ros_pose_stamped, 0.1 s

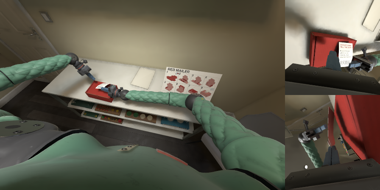R 555 458 133, 10 99 -1, -21 1 -98, 0. L 636 584 146, -2 -47 -88, -5 -88 47, 0. Base. Head 12 54. Camera 133 25 759, 57 12 -82, 21 -98 0
right_pose: {position: {x: 0.5554, y: 0.4584, z: 0.1335}, orientation: {x: -0.701, y: 0.109, z: 0.038, w: 0.704}}
right_gripper: {position: 0.0000}
left_pose: {position: {x: 0.6364, y: 0.5839, z: 0.1459}, orientation: {x: 0.969, y: -0.028, z: -0.006, w: 0.245}}
left_gripper: {position: 0.0000}
base: {forward: 0.0000, left: 0.0000, turn_left: 0.000}
head: {pan: 0.216, tilt: 0.946}

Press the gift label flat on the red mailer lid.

right_pose: {position: {x: 0.5516, y: 0.4557, z: 0.1223}, orientation: {x: -0.701, y: 0.109, z: 0.038, w: 0.703}}
left_pose: {position: {x: 0.6372, y: 0.5439, z: 0.1334}, orientation: {x: 0.974, y: -0.023, z: -0.005, w: 0.227}}
left_gripper: {position: 0.0004}
head: {pan: 0.217, tilt: 0.944}
